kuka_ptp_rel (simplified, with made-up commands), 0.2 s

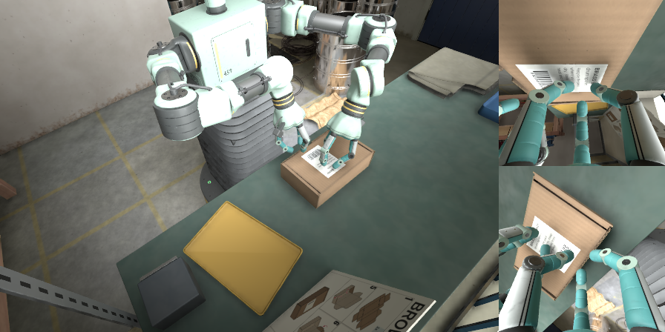R joints 103 22 -98 123 -132 96 72, 452 -31 889, 33 7 -94, -94 -2 -34, 30, tips 0 -22 146, 19 11 146, -21 11 147. L joints 89 27 -87 92 -103 75 72, 550 2 882, 8 -50 -86, 87 46 -19, 29, tips 0 24 149, 22 -9 149, -16 -9 146. Torso joints 259. Base. Camera 838 -431 1503, -54 31 -78, 59 80 -10

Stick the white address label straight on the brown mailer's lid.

R: PTP_REL {A1 2.93, A2 5.88, A3 -0.59, A4 3.22, A5 1.79, A6 1.24, A7 -3.79}
R: GRIP(30.1)
L: PTP_REL {A1 -0.31, A2 1.47, A3 0.00, A4 5.31, A5 -1.89, A6 -0.71, A7 4.49}
L: GRIP(25.9)
L: SET_thumb({thumb_x 0.0, thumb_y -4.7, thumb_z -2.2})
L: SET_index({index_x -5.4, index_y 0.1, index_z -2.1})
